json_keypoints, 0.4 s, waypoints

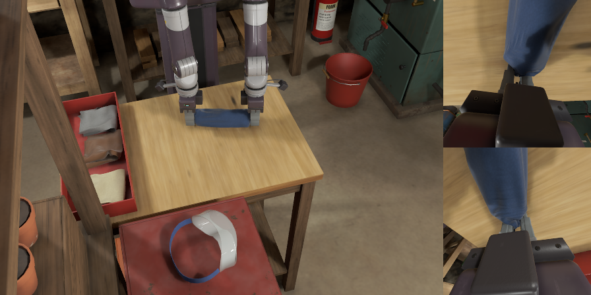R 449 -96 813, -1 0 -100, 97 -24 0, 17. L 504 111 812, 1 1 -100, -97 24 -1, 16. Base. Camera 1555 -219 1874, -66 14 -74, 23 97 -3
{"right": {"points": [449.3, -95.1, 932.9, 430.6, -91.2, 813.0, 466.8, -100.1, 812.8]}, "left": {"points": [503.5, 110.7, 932.3, 486.8, 115.8, 812.2, 522.0, 107.0, 812.4]}, "base": [0.0, 0.0, 0.000]}

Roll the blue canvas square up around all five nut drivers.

{"right": {"points": [448.1, -94.5, 932.0, 429.2, -90.4, 812.1, 465.3, -99.3, 811.9]}, "left": {"points": [502.0, 111.0, 932.3, 485.3, 116.0, 812.2, 520.2, 107.2, 812.4]}}
